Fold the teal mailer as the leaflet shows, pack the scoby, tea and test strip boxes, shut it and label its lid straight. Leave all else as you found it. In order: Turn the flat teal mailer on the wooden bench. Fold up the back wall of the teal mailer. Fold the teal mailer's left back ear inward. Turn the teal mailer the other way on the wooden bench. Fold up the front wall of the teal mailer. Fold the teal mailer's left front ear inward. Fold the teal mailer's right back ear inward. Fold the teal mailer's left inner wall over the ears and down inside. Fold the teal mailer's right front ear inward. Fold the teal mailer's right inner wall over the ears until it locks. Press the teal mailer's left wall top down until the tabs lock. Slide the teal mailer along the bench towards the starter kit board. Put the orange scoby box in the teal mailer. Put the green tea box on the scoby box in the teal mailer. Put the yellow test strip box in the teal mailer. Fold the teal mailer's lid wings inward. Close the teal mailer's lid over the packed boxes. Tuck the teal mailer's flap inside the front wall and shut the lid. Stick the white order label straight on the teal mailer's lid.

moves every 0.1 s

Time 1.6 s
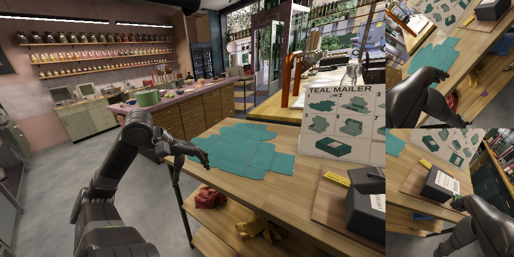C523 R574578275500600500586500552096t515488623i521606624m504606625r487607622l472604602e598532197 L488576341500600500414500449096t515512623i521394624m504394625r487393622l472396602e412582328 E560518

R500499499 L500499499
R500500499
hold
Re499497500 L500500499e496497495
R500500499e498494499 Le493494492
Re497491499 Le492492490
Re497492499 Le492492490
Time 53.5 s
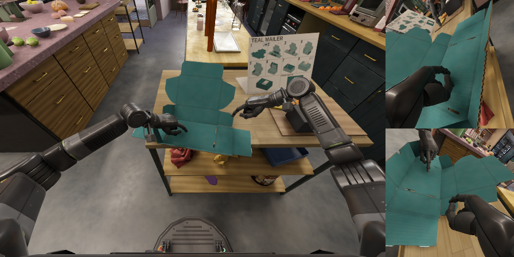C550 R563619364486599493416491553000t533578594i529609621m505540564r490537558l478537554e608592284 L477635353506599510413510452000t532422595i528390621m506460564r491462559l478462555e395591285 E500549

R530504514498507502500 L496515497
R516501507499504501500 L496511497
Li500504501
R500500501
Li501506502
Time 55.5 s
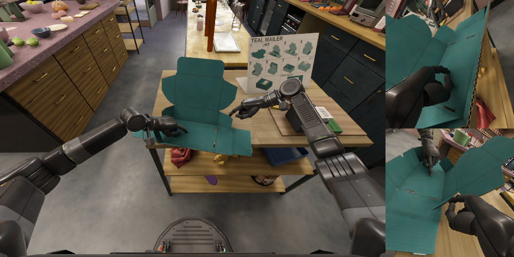C550 R556623366480597489411487543000t533578594i528609622m505540564r490537558l478537554e601594290 L477637353510599512413514452000t532422595i529388621m506460564r491462559l478462555e395593284 E500549

R474488493504499496500i501502499
R471491498506498495500 Li499514504
R471494503507498493500i501503499 Li499514504
R472497507507498493500i501504499 Li499514504
R478499509506498494500 Li499515504
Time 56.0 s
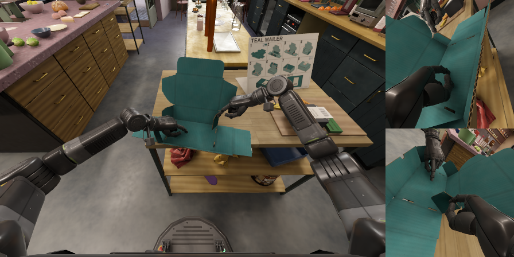C550 R544619366490599498409492540000t533578594i529609622m505540564r490537558l478537554e598594291 L477637354510599512413515452000t532422595i529389621m506460564r491462559l478462555e395593284 E500549

R487500506
R500500502501499499500i501502499 Li499515505
R513499498499497500500
R523496497498494499500 Li499516505
R530491498497491499500
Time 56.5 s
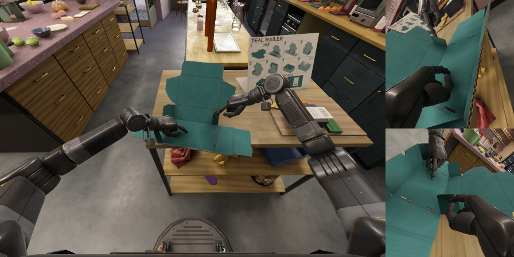C550 R545619367493600499406494535000t533578594i530612621m505540564r490537558l478537554e598593293 L477637354510599512413515452000t532422595i529389621m506460564r491462559l478462555e395593284 E500549

R526484500496489499500i500501499
R513477503495487500500i499499500
R495475506494485500500i499498501
R479478508492485500500 Li499516504
R469483507490486501500
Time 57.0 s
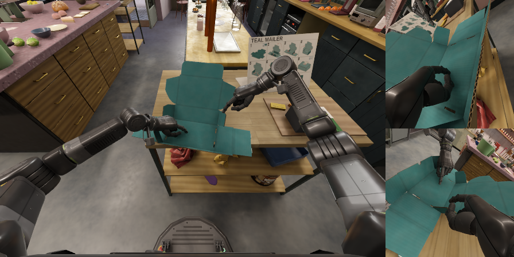C550 R549610368494599489401496514000t533578594i529611621m505540564r490537558l478537554e592583302 L477637354510599512413515452000t532422595i529389621m506460564r491462559l478462555e395593284 E500549

R464487505490487501500
R468490503491489501500 Li499516504
R481494501
hold
R501499499 Li498517505
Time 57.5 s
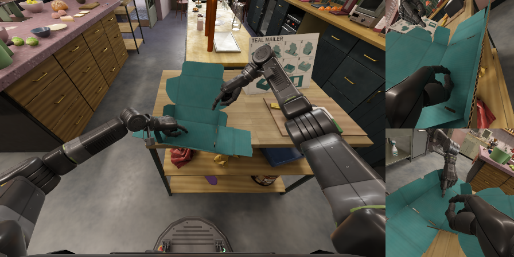C550 R537606369496597476400496499000t533578594i529610622m505540564r490537558l478537554e578574311 L477637353510599512413515452000t532422595i529389621m506460564r491462559l478462555e395593284 E500549

hold
hold
Rt500496505i499499500m500499502 Li499517504
Rt497477522i497498501m500498517r500497509l501499503
Rt492448531i494497502m499519548r499504539l501496521
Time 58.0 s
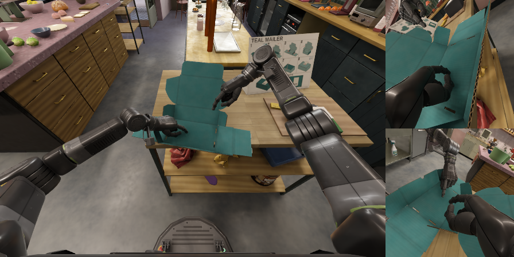C550 R538606369496597476400495500000t533571603i528609622m505538570r490536561l478537555e578574311 L477637353510599512413515452000t532422595i529390621m506460564r491462559l478462555e395593284 E500549

Rt486426523i494497503m499549556r497538560l498514547
Rt486440509i495497502m499560539r497567549l493553547
Rt490460497i498498501m499541512r499558521l494565524 Li499517505
Rm500524500r500530501l496550499
Rr500514498l500519495
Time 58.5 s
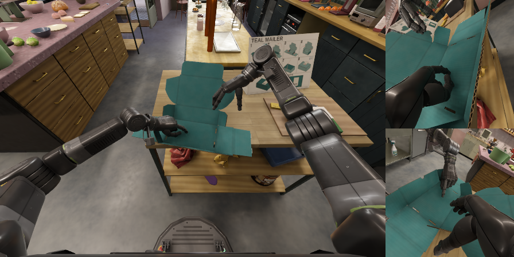C550 R538606369496597477400495500096t516491624i521606624m504600626r488599623l472596606e578574311 L477637353510599512413515452000t532422595i529390621m506460564r491462559l478462555e395593284 E500549

Rt499497499l500506497
Rt499505501i500499501m500499500r500499499l500501500
Rt500509501i500495501m500495500l500496502 Li498518504
R499501499t500508501i500494501r500495500l500496502
R499502499t500505500i500493501m500495500r500495500l500498501
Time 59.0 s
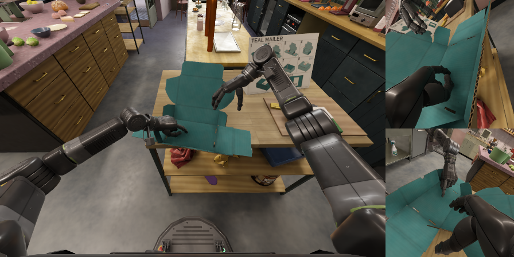C550 R538606369496597477400495500090t515496624i521601625m504602625r488601621l472598606e578574311 L477637353510599512413515452000t532422595i529390621m506460564r491462559l478462555e395593284 E500549

R499503499t500505500i500494500m500495500r500494500l500498501
R500503499i500495500m500495500r500495500l500497501
R500503499t500505500i500496500m500495500r500495500
R500504499t500505500i500495500m500495500r500494500l500498501
R499504499t500505500m500495500r500495500l500495502 Li499516505
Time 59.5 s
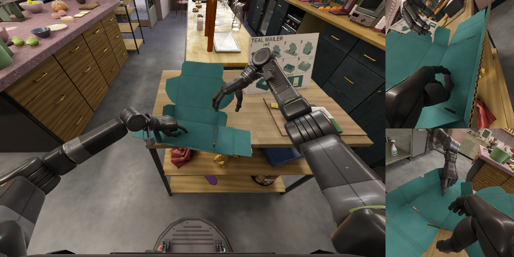C550 R537608369496597477400495500074t515504624i521592626m504594625r488592621l472595607e578575310 L477637353510599512413515452000t532422595i529391621m506460564r491462559l478462555e395593284 E500549

R499505499t500505500i500496500m500495500r500495500l500490502
R499504499t500504500i500495500m500495500r500495500
R500505499t500504500m500495500r500495500l500494500
R500506499500501500500t500504500i500495500m500495500r500495500l500495500 Li498516504
R499506499t500504500i500495500m500495500r500495500l500495500
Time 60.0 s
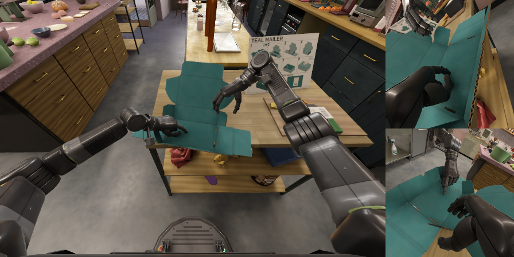C550 R537611369496597476400495500060t515510624i521585625m504586625r488584621l472582609e578577310 L477637353510599512413515452000t532422595i529390622m506460564r491462559l478462555e395593284 E500549

R499506500t500504500i500495500m500495500r500495500l500495500
R499506500t500504500i500495500m500495500r500495500l500495500
R499507499t500504500i500495500m500495500r500495500l500495500
R499506499500501500500t500504500i500495500m500495500r500495500l500495500
R499505499t500504500i500495500m500495500r500495500l500495500
